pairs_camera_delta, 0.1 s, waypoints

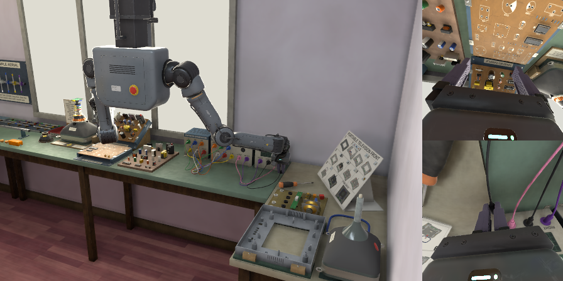R 388 166 2107, 14 75 64, -93 -12 34, 12. L -638 -69 2354, 15 76 64, -92 -13 38, 94. Base. Camera 887, 0 -95 -33

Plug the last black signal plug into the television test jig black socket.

R: position x=-21 y=-29 z=+2 rotation rx=+0.4 ry=+0.3 rz=+0.3 grip=-12 | L: position x=+0 y=+0 z=+0 | base forward=+0 left=+0 turn_left=+0.0
